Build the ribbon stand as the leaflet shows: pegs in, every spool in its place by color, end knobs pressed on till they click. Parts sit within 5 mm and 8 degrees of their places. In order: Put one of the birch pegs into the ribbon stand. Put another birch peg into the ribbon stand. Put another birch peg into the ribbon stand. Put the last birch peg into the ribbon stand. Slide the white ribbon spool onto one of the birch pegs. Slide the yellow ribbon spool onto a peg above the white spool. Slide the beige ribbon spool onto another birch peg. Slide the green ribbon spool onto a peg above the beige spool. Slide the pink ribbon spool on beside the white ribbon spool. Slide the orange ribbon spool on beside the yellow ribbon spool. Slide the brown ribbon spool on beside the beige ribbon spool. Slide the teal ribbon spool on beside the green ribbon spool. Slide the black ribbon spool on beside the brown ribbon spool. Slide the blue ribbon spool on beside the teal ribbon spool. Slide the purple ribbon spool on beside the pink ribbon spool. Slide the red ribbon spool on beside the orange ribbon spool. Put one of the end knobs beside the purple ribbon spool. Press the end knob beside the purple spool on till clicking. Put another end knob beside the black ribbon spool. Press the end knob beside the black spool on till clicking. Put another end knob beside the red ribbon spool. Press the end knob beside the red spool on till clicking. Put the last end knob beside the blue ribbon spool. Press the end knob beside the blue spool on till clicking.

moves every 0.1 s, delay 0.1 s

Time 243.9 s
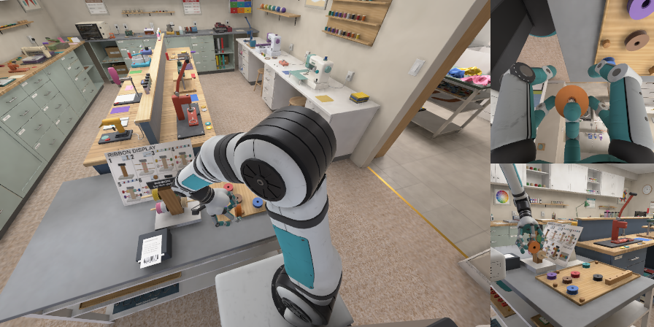C545 R489657340557582506554457572056t500447647i550483647m519528648r513483594l466489648e512535291

B500534500
B500542500
B500548500
B500553500
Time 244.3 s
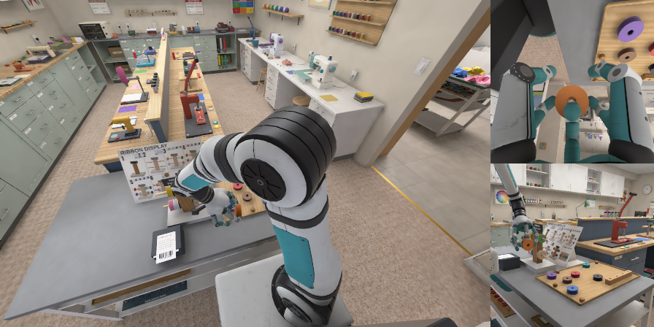C545 R489657340557582506554457572056t500447647i550483647m519528648r513483594l466489648e514535292

B500556500
B500559501
B500561501
B500561500
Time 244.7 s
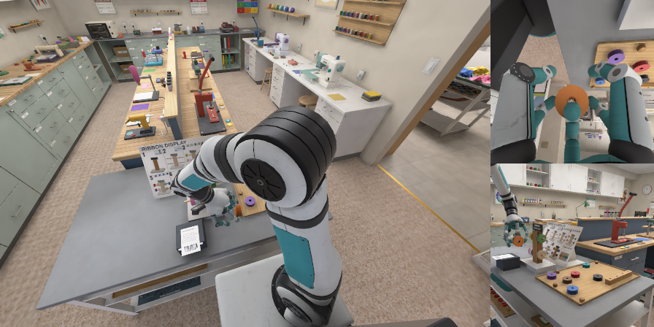C545 R489657340557582506554457572056t500447647i550483647m519528648r513483594l466489648e515535292

B500560500
B500557500
B500553500
B500548500
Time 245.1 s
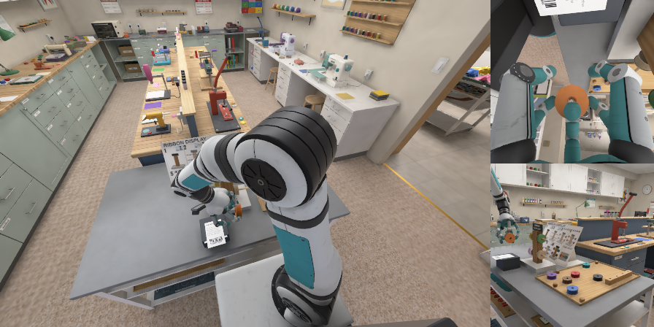C545 R489656340557582506554456572056t500447647i550483647m519528648r513483594l466489648e515535292

B500542500
B500534500
B500526500
B500518500
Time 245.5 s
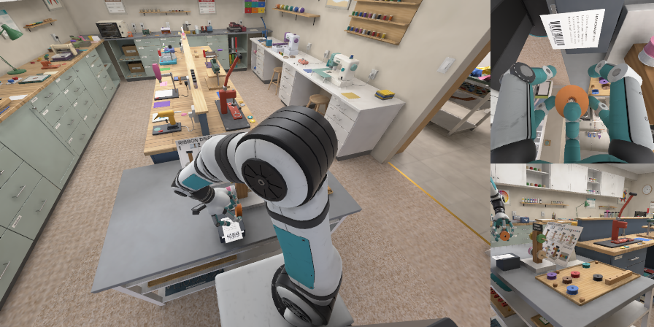C545 R490656340557582506554456572056t500447647i550483647m519528648r513483594l466489648e513535291

B500509500
hold
hold
R496498506503500500500
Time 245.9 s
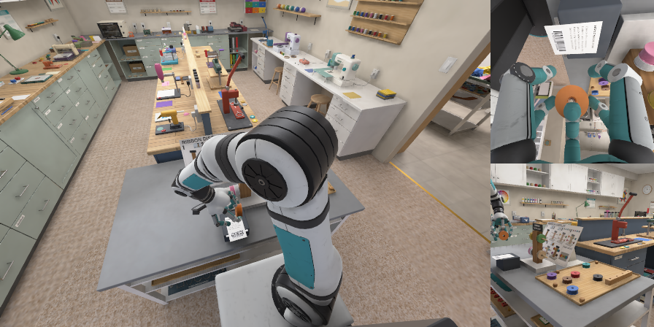C545 R490656340557582506554457572056t500447647i550483647m519528648r513483594l466489648e513535291

R488496513507500500500
R481495520511499500500
R476494526514498500500
R473493530515498500500
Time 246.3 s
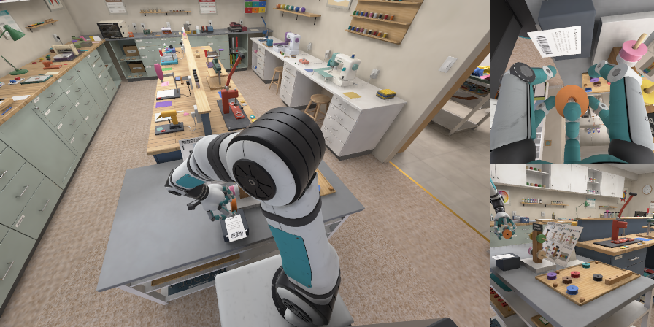C545 R483655347557580517554448566056t500447647i550483647m519528648r513483594l466489648e510536292

R471492531516498500500
R471492531518497500500
R471492530518497500500
R473493528516497501500
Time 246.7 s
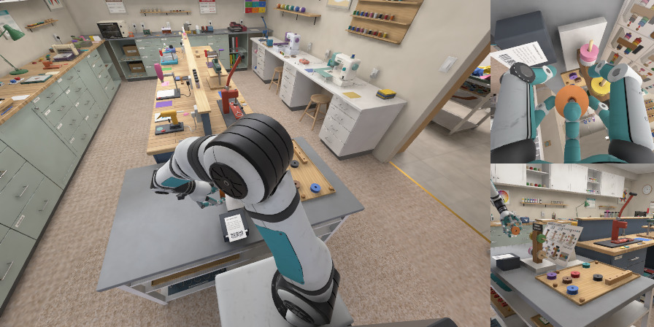C545 R470652362557573537551433553056t500447647i550483647m519528648r513483594l466489648e502540295

R476494524515497501500
R483495517511498501500
R490496511507499500500
R496497506504499500500
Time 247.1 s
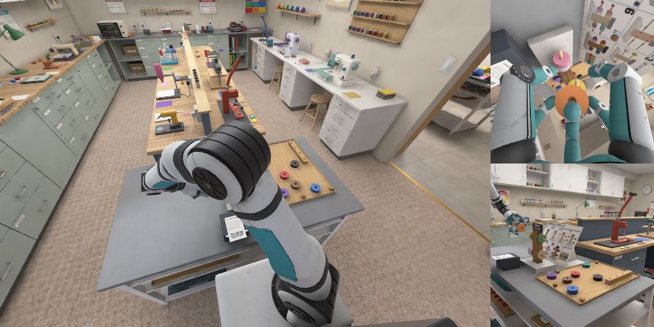C545 R460649372555565552551424541056t500447647i550483647m519528648r513483594l466489648e495544298

R499498502502499500500
hold
hold
hold
hold
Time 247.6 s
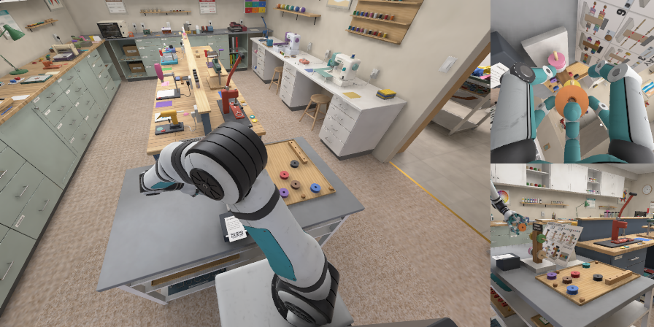C545 R459649373555564554550423540056t500447647i550483647m519528648r513483594l466489648e493545298

hold
hold
R501499499
R500499499
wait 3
R501508505501500500500
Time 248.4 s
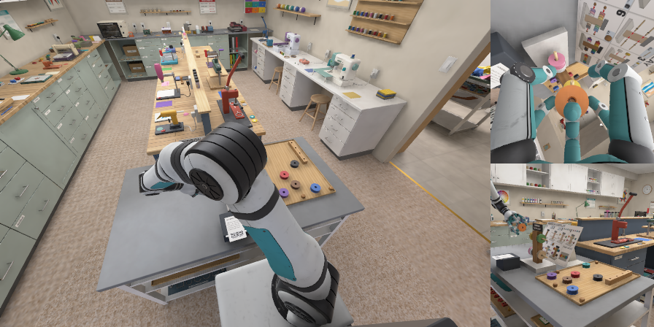C545 R459649373555564554550423540056t500447647i550483647m519528648r513483594l466489648e493545298

R502517511
R504524516
R507526518501500500500
R511518514
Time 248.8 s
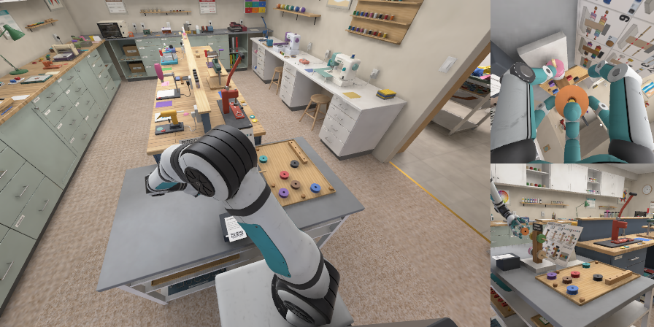C545 R459656378555563554550423539056t500447647i550483647m519528648r513483594l466489648e490549302

R513507507
R514500503
R514499502
R515499504
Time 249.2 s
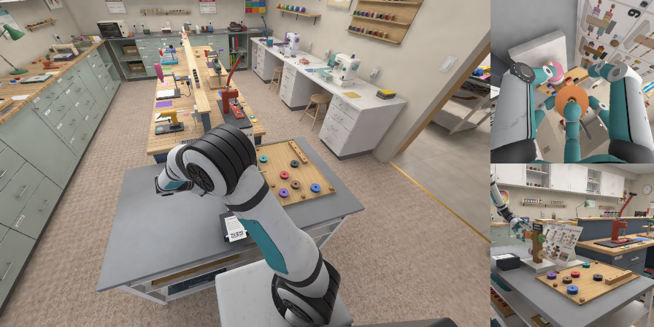C545 R464661382555563555550422538056t500447647i550483647m519528648r513483594l466489648e490551305

R518499505
R524498506
R528498506
R524498505
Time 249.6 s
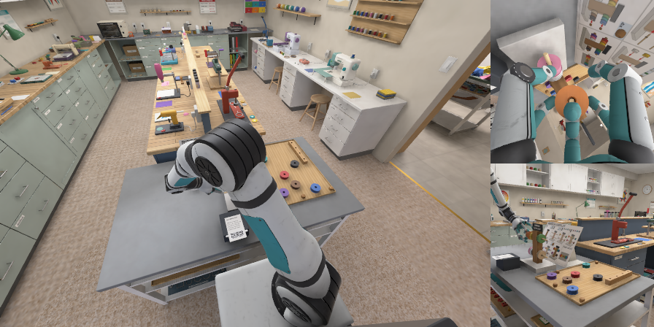C545 R474661385555563555550422538056t500447647i550483647m519528648r513483594l466489648e494548306

R516499504
R508499502500500499500
R504499500
hold
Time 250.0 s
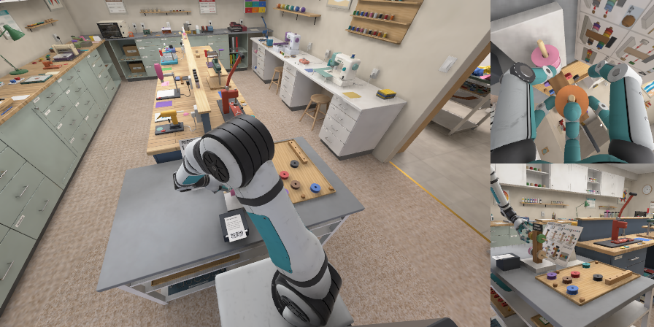C545 R479661386556562555549422539056t500447647i550483647m519528648r513483594l466489648e497547307

hold
hold
hold
hold
hold
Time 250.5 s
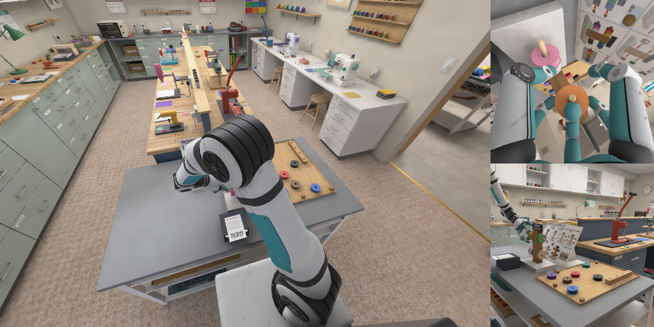C545 R479661386556562555549422539056t500447647i550483647m519528648r513483594l466489648e497547307

hold
hold
hold
hold
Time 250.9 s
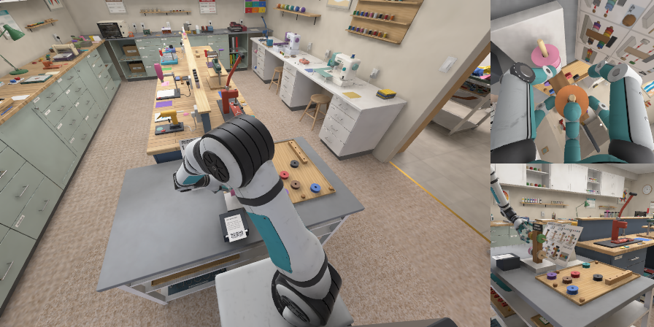C545 R479661386556562555549422539056t500447647i550483647m519528648r513483594l466489648e497547307

hold
hold
hold
hold
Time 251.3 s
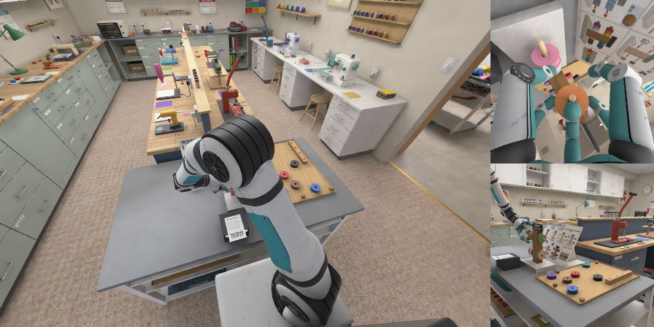C545 R479661386556562555549422539056t500447647i550483647m519528648r513483594l466489648e497547307

Rm497498499l502502499
Rm502503500l496499500
Rl497499500
Rm502502499l497499499
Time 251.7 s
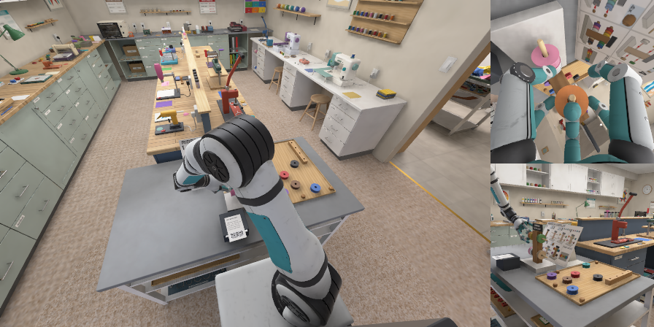C545 R479661386556562555549422539057t500447647i550483647m520529648r513483594l465489648e497547307

Rm502503500l497499500
Rm502502500l498499500
Rm502502500l499499500
hold
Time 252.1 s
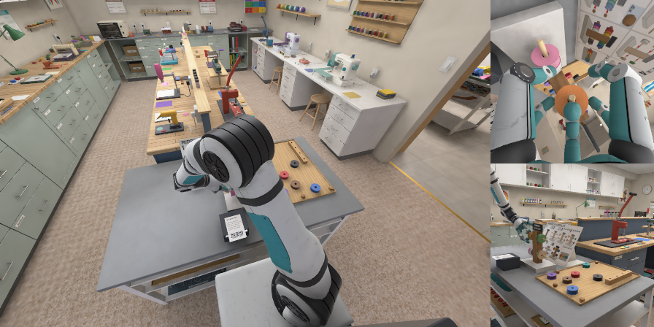C545 R479661386556562555549422539059t500447647i550483647m522531647r513483594l462488647e497547307

Rl500500499
hold
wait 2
R497493494
R492486489
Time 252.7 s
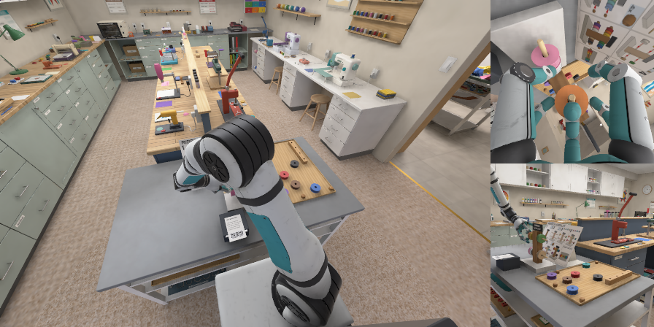C545 R479661386556562555549422539060t500447647i550483647m523533647r513483594l462487647e497547307

R491481485499500501500
R492478484498501503500
R496470480496502505500
R502463475494503508500
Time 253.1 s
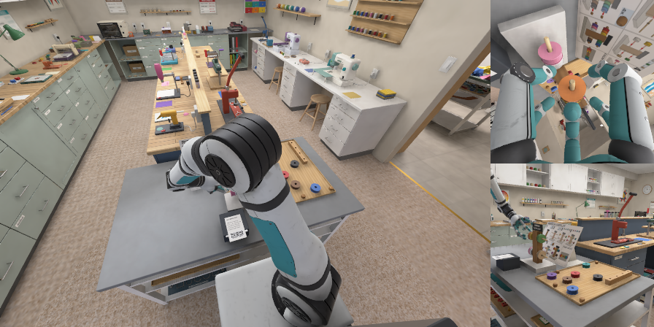C545 R475653381555564554551423539060t500447647i550483647m523533647r513483594l462487647e500543301

R515462474491504511500
R528468476489506513500
R538480482488507513500
R546491489488507513500
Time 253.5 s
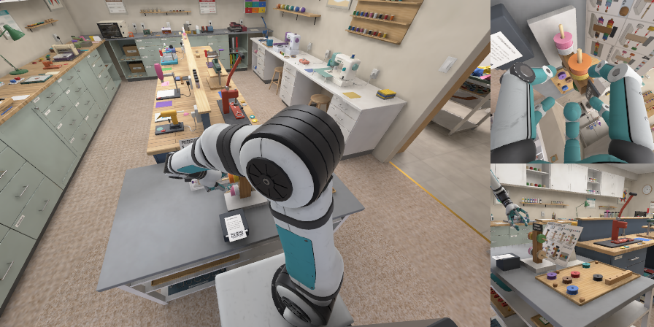C545 R480639370546578542564437545060t500447647i550483647m523533647r513483594l462487647e517533289

R551499495489508514500
R553505499490508515500
R554509504491508515500
R554511508493508515500
